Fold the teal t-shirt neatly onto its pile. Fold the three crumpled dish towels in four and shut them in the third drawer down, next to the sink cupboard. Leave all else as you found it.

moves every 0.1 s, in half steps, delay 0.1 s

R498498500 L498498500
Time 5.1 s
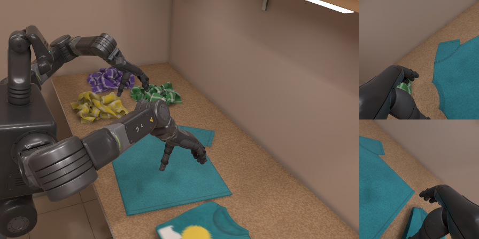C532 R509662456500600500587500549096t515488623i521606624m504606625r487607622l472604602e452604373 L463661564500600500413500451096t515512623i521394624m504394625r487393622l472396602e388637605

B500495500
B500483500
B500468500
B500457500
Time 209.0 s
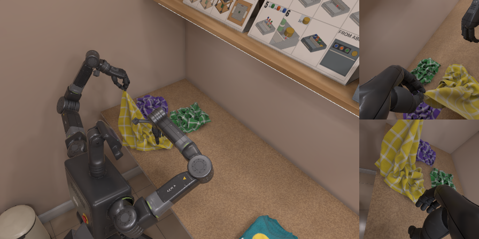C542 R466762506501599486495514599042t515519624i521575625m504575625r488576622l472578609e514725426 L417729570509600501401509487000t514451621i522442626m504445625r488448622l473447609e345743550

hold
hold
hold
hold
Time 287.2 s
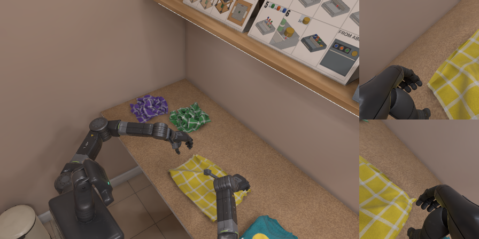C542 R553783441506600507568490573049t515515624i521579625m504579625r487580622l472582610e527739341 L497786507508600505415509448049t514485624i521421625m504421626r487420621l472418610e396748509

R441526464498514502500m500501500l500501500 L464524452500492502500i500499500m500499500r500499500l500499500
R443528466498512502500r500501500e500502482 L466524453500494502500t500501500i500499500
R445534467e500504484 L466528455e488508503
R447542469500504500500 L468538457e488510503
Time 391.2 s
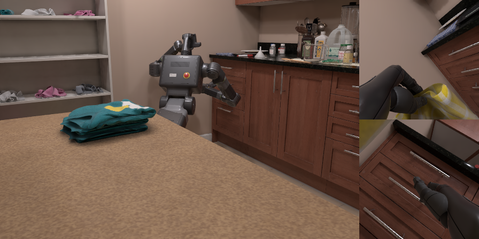C516 R582624962556560557542420543000t564595579i523580605m505585611r487578606l468568591e604629872 L522558957522587545462550422000t516462625i519447626m504447625r488454621l472451609e449574951

R486422460490482506500e524478506
R488420462490482506500e520476512
R490426468492484506500e516476516
R494452480496490504500
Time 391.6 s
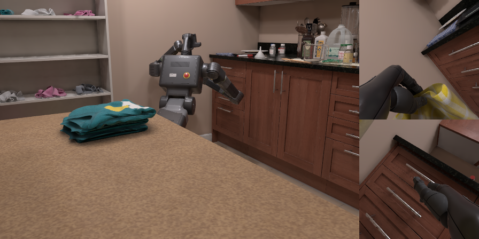C516 R579608954545567560538425554000t564595579i523580605m505585611r487578606l468568591e610624873 L522558957522587545462550422000t516462625i519447626m504447625r488454621l472451609e449574951

R496482492
hold
R498498500500500500500
hold
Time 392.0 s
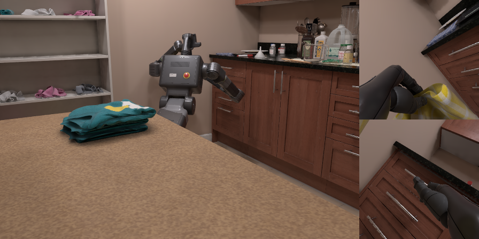C516 R577600950539569560537428559000t564595579i523580605m505585611r487578606l468568591e611622875 L523558957522587545462550422000t516462625i519447626m504447625r488454621l472451609e449574951

hold
hold
R500494498 L498494498
R500484498e482508488 L498484496e504500494
R498468496502500500500e462510474 L498468494502500500500e506492486
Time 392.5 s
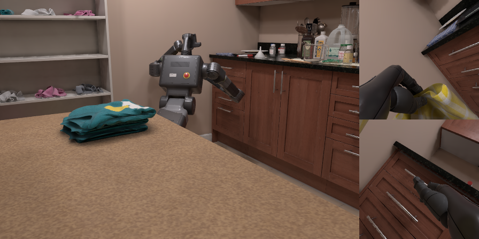C516 R577599950539569560537428559000t564595579i523580605m505585611r487578606l468568591e611622875 L522557957522587545462550422000t516462625i519447626m504447625r488454621l472451609e449573951

R498454496e456494462 L498454492e502480478
R498448496502500500500e456480460 L498448492502500498500e496472474
R498442498e454474466 L498442494e498466474
R500448498e458472470 L498448498e496468474
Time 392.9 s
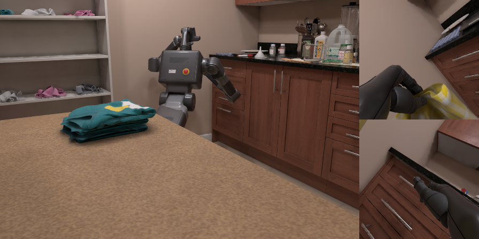C516 R577589950539569561537427558000t564595579i523580605m505585611r487578606l468568591e602621869 L522546956523586546462551423000t516462625i519447626m504447625r488454621l472451609e450568947

R500450500e464466470 L500452500502500500500e496466474
R500456500502500498500e470462470 L500456500e492468474
R500456498e472462470 L500456500e492466474
R498464498e476462472 L498462500e492470476
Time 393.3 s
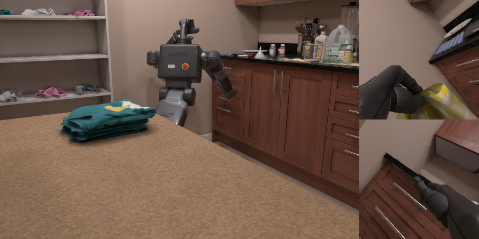C516 R577578950540568561536427558000t564595579i523580605m505585611r487578606l468568591e593613863 L522536956523586546462552423000t516462625i519447626m504447625r488454621l472451609e450560942

R500462498e476462476 L500462498500500500500e494470476
R500462498e472462478 L500462500e496470476
R500460500500500502500e470462480 L500460500e496468476
R498462500e472460480 L500462498500500500500e496470476
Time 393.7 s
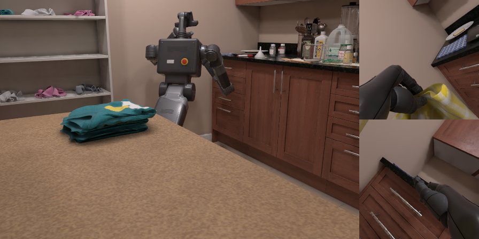C516 R577571950540568561536427558000t564595579i523580605m505585611r487578606l468568591e588605857 L522529956522586546462551423000t516462625i519447626m504447625r488454621l472451609e448553936

R498462498500500500500e468462480 L500462500e498470476
R500464498e466464480 L500462502e500472476
R500466500498500500500e462466480 L500466500498500500500e502474476
R500470500e460466478 L500470500e502478476
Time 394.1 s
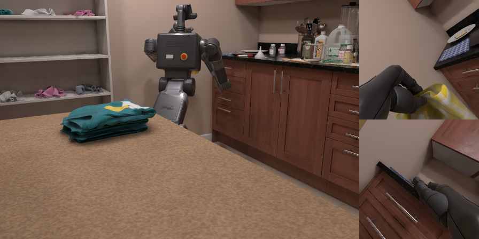C516 R577562950539569561537427558000t564595579i523580605m505585611r487578606l468568591e581597853 L522520957522586546462551423000t516462625i519447626m504447625r488454621l472451609e448546931

R500478500e458472476 L500480502e500486476
R500492500e460490482 Le506502484
R500500500500500500500e472504492 L500500500
R500500500
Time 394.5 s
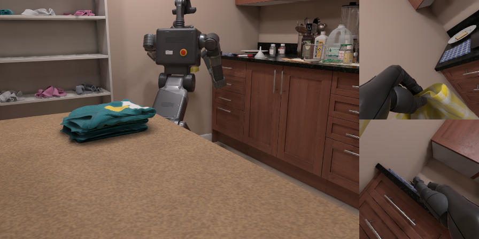C516 R577560950539570560537428559000t564595579i523580605m505585611r487578606l468568591e572592848 L522517957522587545462550422000t516462625i519447626m504447625r488454621l472451609e448544927

L500494500500500500500
L498492496
hold
hold
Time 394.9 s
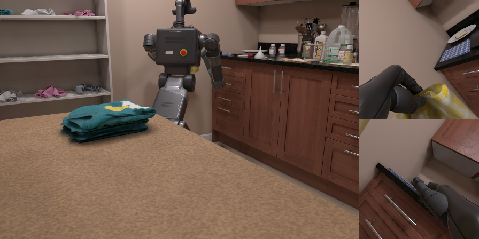C516 R577560950539570560537428559000t564595579i523580605m505585611r487578606l468568591e570592848 L522517957522587545462550422000t516462625i519447626m504447625r488454621l472451609e449544927

B501500499
B500499496
B498497491
B496494483
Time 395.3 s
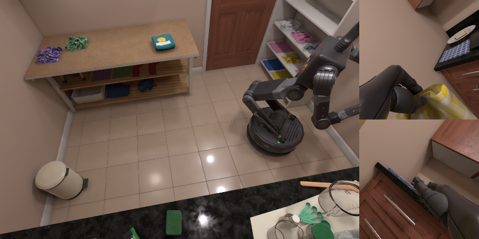C553 R835742409544570443544428446000t564595579i523580605m505585611r487578606l468568591e740774448 L859699459535587465438550561000t516462625i519447626m504447625r488454621l472451609e854726539

B494491475
L495496497 B492489468
B490487461
B488485454
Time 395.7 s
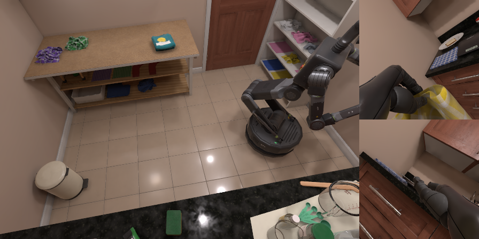C553 R820742399540569440539428443000t564595579i523580605m505585611r487578606l468568591e730774447 L848699447532587462444550566000t516462625i519447626m504447625r488454621l472451609e850726529

B487483447
B485482441
B484480437
B482478431
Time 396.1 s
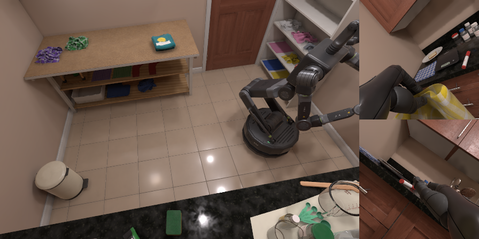C553 R788742385529570434529428437000t564595579i523580605m505585611r487578606l468568591e709774446 L824699427525587457455550574000t516462625i519447626m504447625r488454621l472451609e840726509

B482477428
B481476425
B480475420
B479475419
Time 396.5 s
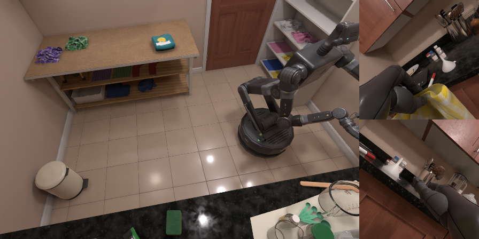C553 R742742374514570429514428432000t564595579i523580605m505585611r487578606l468568591e680774451 L787699407515587453473550582000t516462625i519447626m504447625r488454621l472451609e821726484

B478474416
B478474417
B479474418
R501498502 B479474418
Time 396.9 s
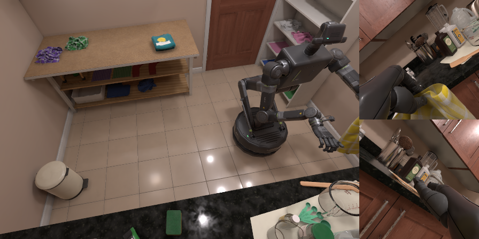C553 R689742374496569428497428431000t564595579i523580605m505585611r487578606l468568591e648774464 L740699395503587450495550587000t516462625i519447626m504447625r488454621l472451609e793726461

B479475420
B480476423
B481476424
B482477428
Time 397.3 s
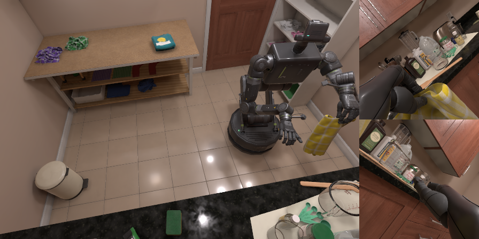C553 R646742385481570431482428433000t564595579i523580605m505585611r487578606l468568591e622774485 L700699395492587451513550586000t516462625i519447626m504447625r488454621l472451609e762726446

B483479434
B484481439
B486482443
B488484451
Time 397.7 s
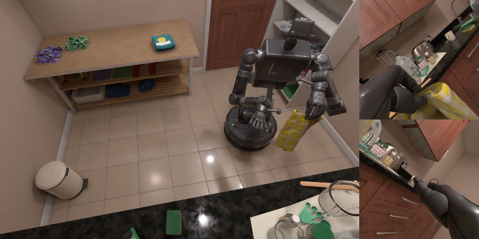C553 R603742406465569437467428439000t564595579i523580605m505585611r487578606l468568591e604774506 L658699403481587454532550581000t517462625i519447626m504447625r488454621l472451609e732726440

B489486457
B491489464
B493491471
B495493478
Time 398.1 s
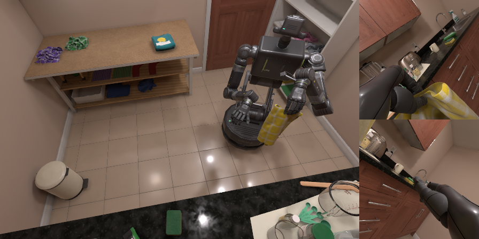C553 R582742422458569442460428443000t564595579i523580605m505585611r487578606l468568591e595774522 L636699412476587457542550576000t517462625i519447626m504447625r488454621l472451609e713726439

B497495486
B499498493
hold
hold
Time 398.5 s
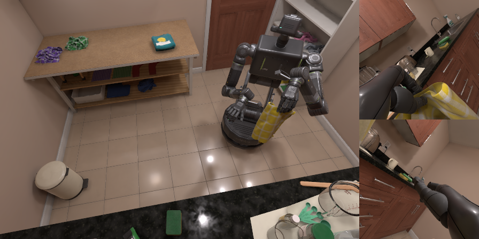C553 R576742427456569443458428445000t564595579i523580605m505585611r487578606l468568591e592774528 L630699415474587457545550574000t517462625i519447626m504447625r488454621l472451609e706726439

hold
hold
hold
hold
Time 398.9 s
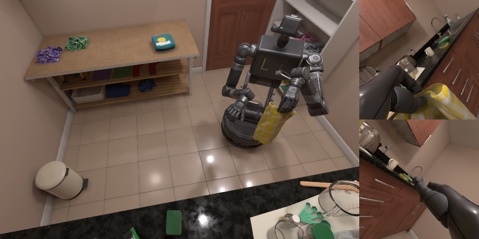C553 R576742427456569443458428445000t564595579i523580605m505585611r487578606l468568591e592774528 L630699415474587458545550574000t517462625i519447626m504447625r488454621l472451609e706726439

hold
hold
hold
hold
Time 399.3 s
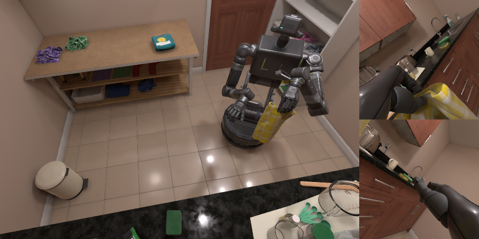C553 R576742427456569443458428445000t564595579i523580605m505585611r487578606l468568591e592774528 L630699415474587458545550574000t517462625i519447626m504447625r488454621l472451609e706726439

hold
hold
hold
hold
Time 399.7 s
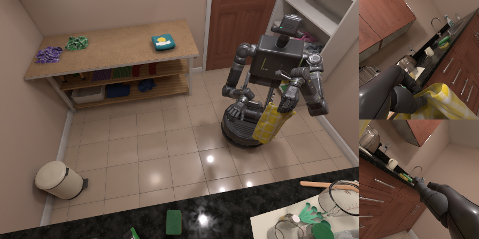C553 R576742427456569443458428445000t564595579i523580605m505585611r487578606l468568591e592774528 L630699415474587458545550574000t517462625i519447626m504447625r488454621l472451609e706726439

hold
hold
hold
hold
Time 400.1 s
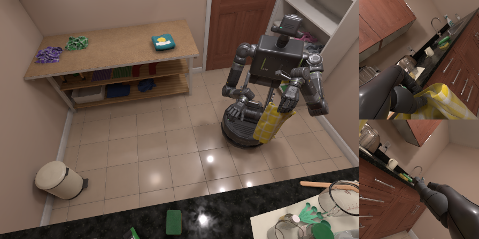C553 R576742427456569443458428445000t564595579i523580605m505585611r487578606l468568591e592774528 L630699415474587458545550574000t517462625i519447626m504447625r488454621l472451609e706726439

B500499500
B502496502
B504490505
B507484508
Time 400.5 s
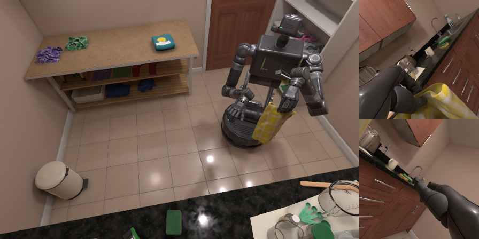C553 R576741426456569443458428445000t564595579i523580605m505585611r487578606l468568591e591774528 L630699415474587457544550574000t517462625i519447626m504447625r488454621l472451609e706726439

B509477511
B512472514
B514467517
B516462520
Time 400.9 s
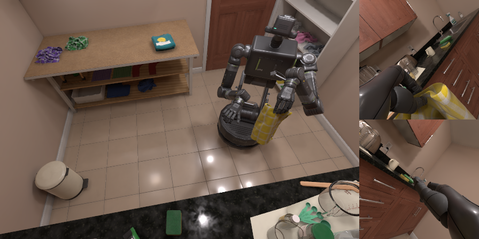C553 R570742423458569442460428443000t564595579i523580605m505585611r487578606l468568591e582774525 L624699413475587457542550576000t517462625i519447626m504447625r488454621l472451609e699726440

B518456522
B520452524
B522449526
B524446528
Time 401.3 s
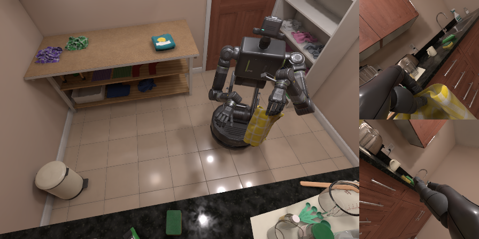C553 R556742415462569439464428440000t564595579i523580605m505585611r487578606l468568591e564774519 L611699410479587455536550579000t517462625i519447626m504447625r488454621l472451609e686726442

B526441530
B526439531
B527438532
B528436533
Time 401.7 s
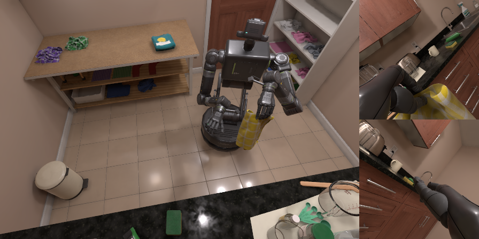C553 R543742405467570436469428438000t564595579i523580605m505585611r487578606l468568591e539774508 L598699404482587453530550581000t517462625i519447626m504447625r488454621l472451609e669726443

B529434533
B529432534
B529433534
B529434534
